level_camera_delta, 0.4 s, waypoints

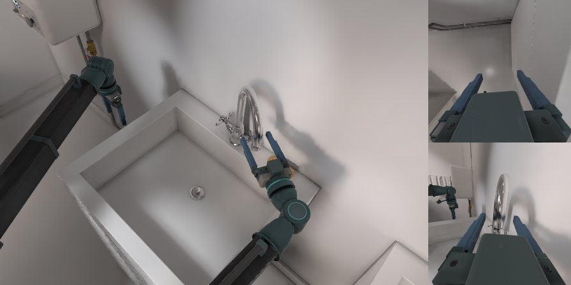R 132 712 558, -30 -1 96, 96 0 30, 64. L -355 953 852, 0 100 0, 73 0 -69, 80. Camera 1048, 2 79 61, 100 -2 0

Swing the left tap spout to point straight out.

R499500500500500500458 L500500500500500500500
